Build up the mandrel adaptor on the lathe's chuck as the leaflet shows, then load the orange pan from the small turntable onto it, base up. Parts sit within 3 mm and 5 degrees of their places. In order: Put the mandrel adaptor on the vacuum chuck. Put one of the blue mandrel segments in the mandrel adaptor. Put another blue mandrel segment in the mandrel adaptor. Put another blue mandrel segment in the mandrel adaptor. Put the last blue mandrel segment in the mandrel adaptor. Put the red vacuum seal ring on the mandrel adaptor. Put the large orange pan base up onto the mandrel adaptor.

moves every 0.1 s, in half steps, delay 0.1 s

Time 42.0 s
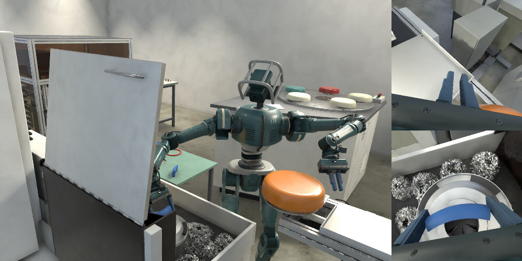C518 R475699542536588470436500423107e472639631 L651645519498563422400505506013e708601612

R554520457499496496500
R567530449499496496500
R564540452501496496500
R551548461504498495500
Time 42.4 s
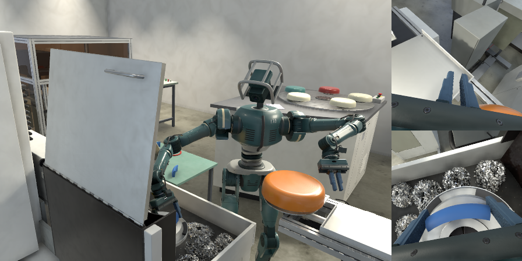C518 R483702535539587470437501422107e477643623 L651645519498563422400505506013e708601612

R530550475506498495500
R514546489505500497500
R501530496502502499500
R499514498
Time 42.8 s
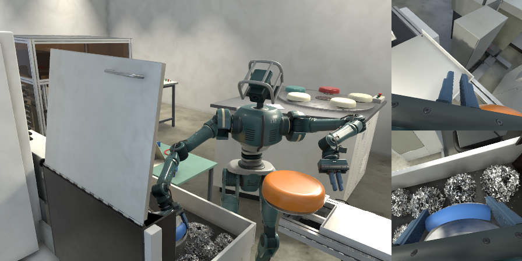C518 R493713528542587474439506421107e486648614 L652645519498563423400505506013e708601612

R497504495500504500500
hold
R497504497497502503500
R500508500492500506500
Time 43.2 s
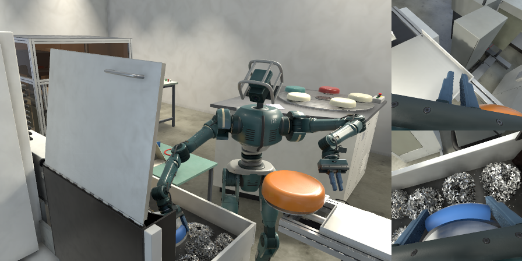C518 R492715527542587474437507423107e487649613 L651645519498563422400505506013e708601612

R499512502490500507500
R501512502492498506500
R501506502
hold
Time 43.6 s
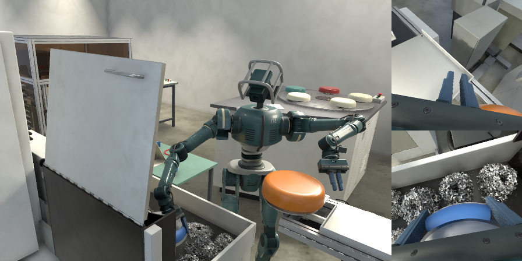C518 R492717528538587469437500423107e484649616 L651645519498563422400505506013e708601612

hold
R500504500 L498494522500502500500
R501502498500500500510 L496488543
L496486549501504502500
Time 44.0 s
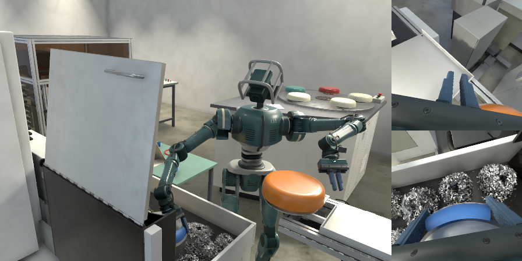C518 R492717528538587469437500422107e484649617 L651644521498563423400505507013e709601613

R502496499 L494490544
R499474504 L497496526
R491450508
R475428520497500497500
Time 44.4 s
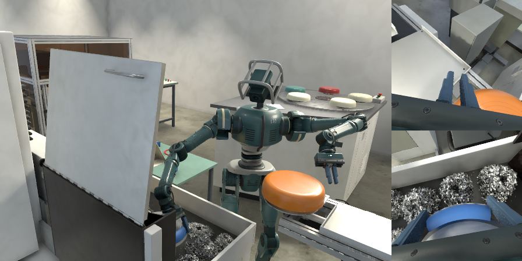C518 R493715528538587469437499422110e483649617 L651642530496564423400504509013e713601617

R467424534493502494500 L500500500
R472440554485506485500
R490464570478508477500
R512478581475510472500
